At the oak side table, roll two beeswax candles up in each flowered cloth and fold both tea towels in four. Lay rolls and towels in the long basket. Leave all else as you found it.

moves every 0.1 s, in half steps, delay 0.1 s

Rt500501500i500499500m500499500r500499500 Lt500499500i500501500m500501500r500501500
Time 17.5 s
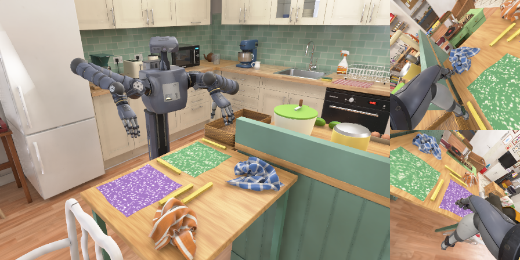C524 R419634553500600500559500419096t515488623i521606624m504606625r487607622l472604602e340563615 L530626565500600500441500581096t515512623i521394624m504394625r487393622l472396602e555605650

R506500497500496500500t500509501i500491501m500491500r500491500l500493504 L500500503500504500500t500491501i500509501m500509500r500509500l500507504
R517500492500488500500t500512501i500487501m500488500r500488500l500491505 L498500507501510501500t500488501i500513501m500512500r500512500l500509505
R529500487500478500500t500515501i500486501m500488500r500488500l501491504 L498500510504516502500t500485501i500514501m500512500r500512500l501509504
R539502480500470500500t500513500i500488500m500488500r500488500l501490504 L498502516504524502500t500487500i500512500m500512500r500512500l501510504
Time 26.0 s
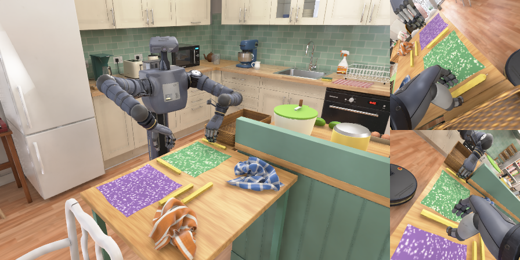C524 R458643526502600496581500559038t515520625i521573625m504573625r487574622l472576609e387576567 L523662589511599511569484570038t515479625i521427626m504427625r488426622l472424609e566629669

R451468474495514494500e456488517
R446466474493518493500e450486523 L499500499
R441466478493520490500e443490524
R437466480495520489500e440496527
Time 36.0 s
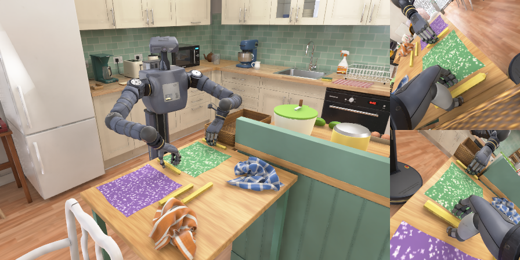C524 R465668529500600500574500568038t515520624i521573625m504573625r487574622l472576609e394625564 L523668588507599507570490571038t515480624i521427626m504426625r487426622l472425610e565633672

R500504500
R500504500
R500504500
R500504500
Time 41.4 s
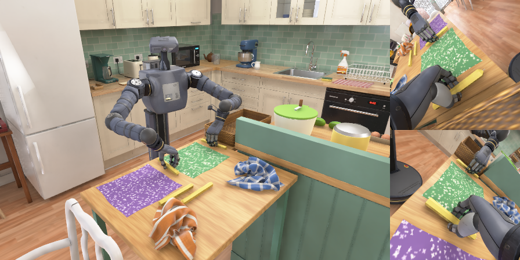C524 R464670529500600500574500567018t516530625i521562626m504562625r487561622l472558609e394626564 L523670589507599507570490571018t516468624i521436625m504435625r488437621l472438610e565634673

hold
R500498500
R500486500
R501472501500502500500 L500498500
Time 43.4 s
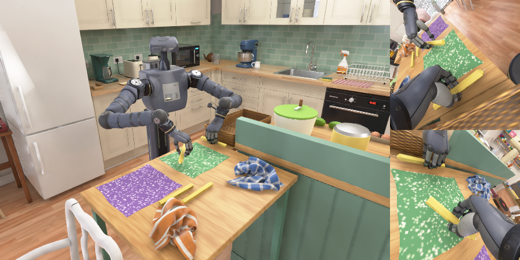C524 R484659542499600500600501493017t516530625i521562626m504562625r487561622l472558609e386624565 L523666588508599507570490571018t516469624i520436625m504436625r488438622l472439610e566632672

R525498518499530499500 L500494500
R524500516499530499500 L500494500
R524502516500530500500 L500494500
R522504515500530500500 L500494500
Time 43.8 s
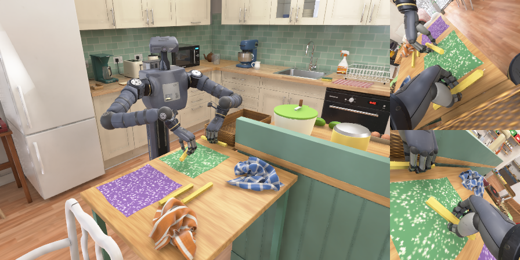C524 R490659546500600500595500470017t516530625i521562626m504562625r487561622l472558609e389625565 L523665588508599507570490571018t516469624i520436625m504436625r488438622l472439610e566632672

R522506515500530500500 L500494500
R522510515500530500500 L499494501
R522512515500530500500e526508498 L499494501
R518516513500528500500e526506498 L500494500t499485495i500509497m500504498r500502499
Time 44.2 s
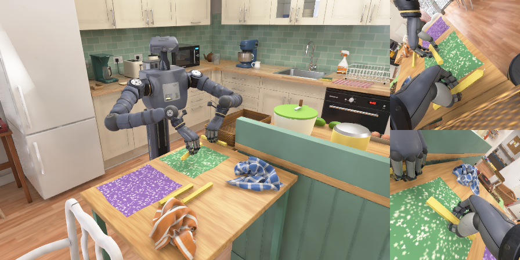C524 R494661548500600500587500451017t516530625i521562626m504562625r487561622l472558609e393627565 L523664588508599507570490571018t516469624i520436625m504436625r488438622l472439610e566632672

R515522513500524500500 L500494500
R511530509500520500500
R505532506500514500500 L500498500
R503526503 L500498500
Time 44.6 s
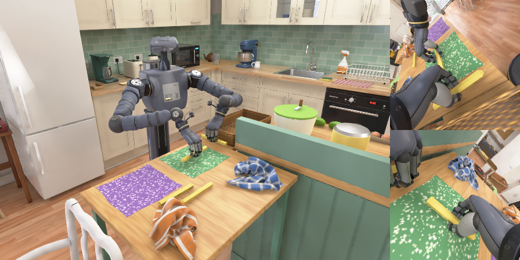C524 R497667551500600500578500437017t516530625i521562626m504562625r487561622l472558609e398629565 L523663588508599507570490571017t515469624i521437625m504437624r487438621l472439610e566631672

R500514503500502500500
hold
hold
Rt500510497i500494498m500497499r500499500
Rt500501500i500499500m500499500r500499500
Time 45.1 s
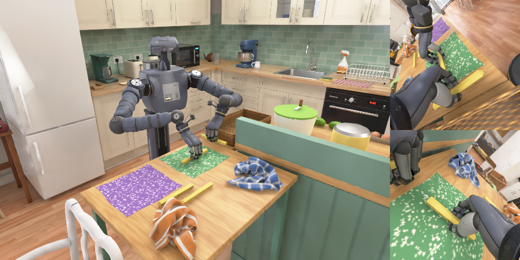C524 R497670551500600500576500435017t516530625i521562626m504562625r487561622l472558609e398631565 L523663588508599507570490571017t515469624i521437625m504437624r487438621l472439610e566631672

Rt500499500i500501500m500502500r500502500l500502500
Rt500498500i500503500m500503500r500503500l500503500
Rt500497500i500504500m500504500r500505500l500505500
R500500500t499493500i500508500m500507500r500509500l499512500
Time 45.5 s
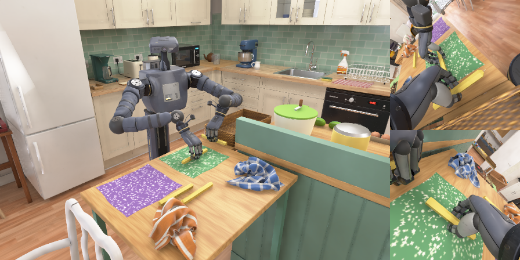C524 R497670551500600500576500436024t517527625i521566626m504565626r487564622l472561609e398631565 L523663588508599507570490571017t515469624i521437625m504437624r487438621l472439610e566631672

Rt499494500m500507500r500509500l499513500
Rt499496499l501510500
Rt499499499
hold
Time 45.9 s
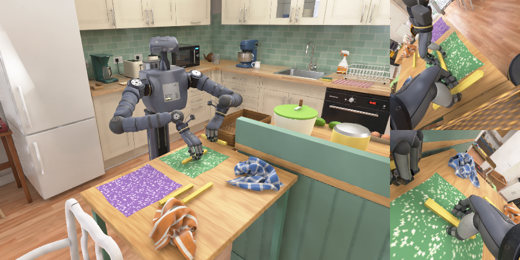C524 R497670551500600500576500436036t515521624i521572626m504572626r487573622l472574609e398631565 L523663588508599507570490571017t515469624i521437625m504437624r487438621l472439610e566631672

hold
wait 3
R500484500
R497466500
R487452495501500499500
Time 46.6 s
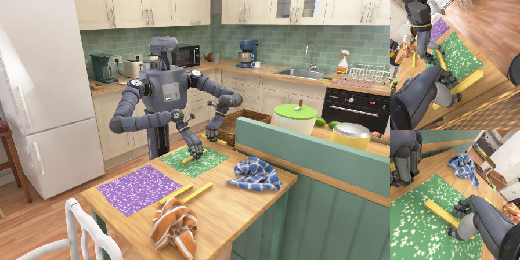C524 R497666551500600500576500436036t515521624i521572626m504572626r487573622l473574609e398630565 L523663588508599507570490571017t515469624i521437625m504437624r487438621l472439610e566631672

R475448491
R457458480500498500500
R444474473500496500500 L497498500
R439486470500494500500 L494496497500494500500
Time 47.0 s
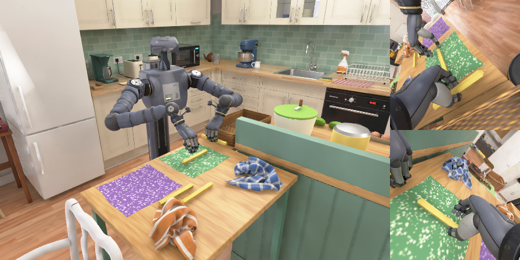C524 R488657547500600500577500437036t515521624i521572626m504572626r487573622l473574609e390625565 L523663588508599507570490571017t515469624i521437625m504437624r487438621l472439610e566631672

R436490470500494500500 L490494493500486500500
R434494471501494501500e436478514 L485492487499478501500
R434496471500494500500e436474516 L481490482499472501500
R434498474500496500500 L479490481499470501500
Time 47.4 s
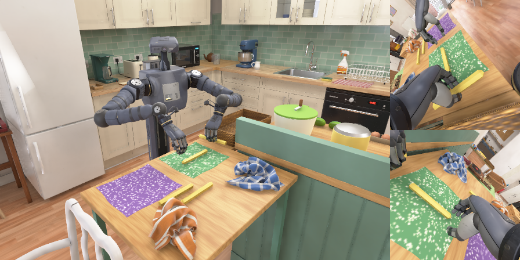C524 R474656540500600500580500440036t515521624i521572626m504572626r487573622l473574609e376621568 L520661586506600507558491581017t515469624i521437625m504437624r487438621l472439610e565631670

R433500475500496500500 L478490482499470501500
R433500475 L479492481499468501500
R434500477500498500500 L479496481499468501500
R440500480 L478498482497470500500
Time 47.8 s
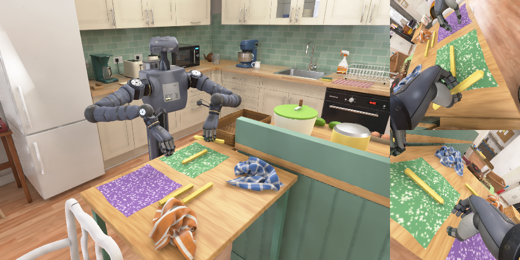C524 R459656535500600500582500442036t515521624i521572626m504572626r487573622l473574609e363616574 L515660581503600508537492593017t515469624i521437625m504437624r487438621l472439610e562631666

R445502483501498501500 L478498482497470500500
R457502486 L479500481497470500500
R469502491 L481500482497470500500
R486500497 L479500484497470500500
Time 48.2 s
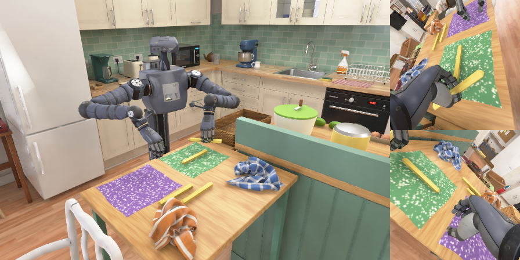C524 R449656532500600500582500443036t515521624i521572626m504572626r487573622l473574609e356613578 L510660577501600506514494599017t515469624i521437625m504437624r487438621l472439610e559632661

R497500500 L479500484499470499500
R500500500 L482500484499468499500
L482500484499468499500
L479502484497470500500e475496471
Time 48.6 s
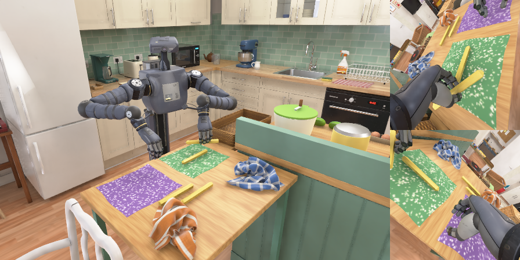C524 R448656532500600501582500443036t515521624i521572626m504572626r487573622l473574609e356613579 L506660574500600505490495599017t515469624i521437625m504437624r487438621l472439610e553633655

L478502482497470500500
L479500481499470499500
L478500480499470499500
L477502478499470499500
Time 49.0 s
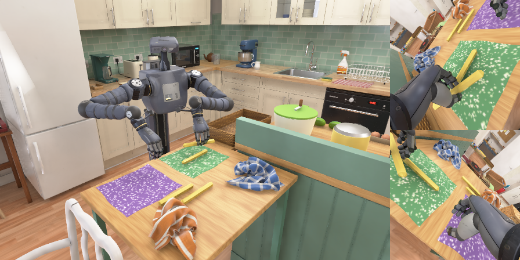C524 R448656532500600500582500443036t515521624i521572626m504572626r487573622l473574609e356613579 L501660570500600504470496595017t515469624i521437625m504437624r487438621l472439610e548632650

L477502478499470499500
L475502477497470500500
L472504474497470500500e457484466
L471510472499472499500e459470465
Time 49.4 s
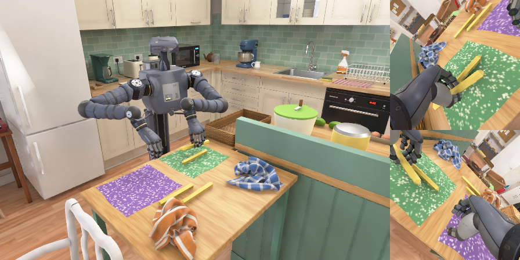C524 R448656532500600500582500443036t515521624i521572626m504572626r487573622l473574609e356613579 L495661564499600502446498584017t515469624i521437625m504437624r487438621l472439610e536631641

L472516474499476499500e461470468
L477518478499482499500e467480476
L484512483499486499500e474486484
L492506491e486492491
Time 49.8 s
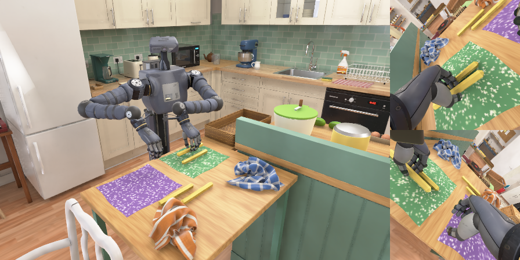C524 R448656532500600501582500443036t515521624i521572626m504572626r487573622l473574609e356613579 L490664559500600501434499575017t515469624i521437625m504437624r487438621l472439610e529626636

hold
Lt499484495i500507498m500505498r500501500
hold
hold
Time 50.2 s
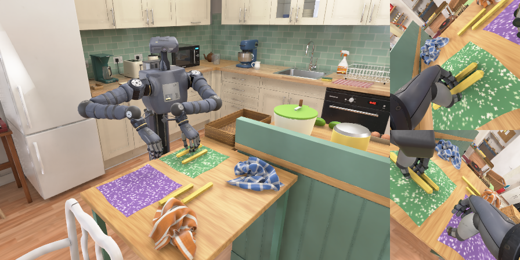C524 R448656532500600501582500443036t515521624i521572626m504572626r487573622l473574609e356613579 L490665558500600501433500574017t515469624i521437625m504437624r487438622l472439610e528625636

L500506500
L497512500499498501500e503494500
L497514500e500492497
L499512499e501492499
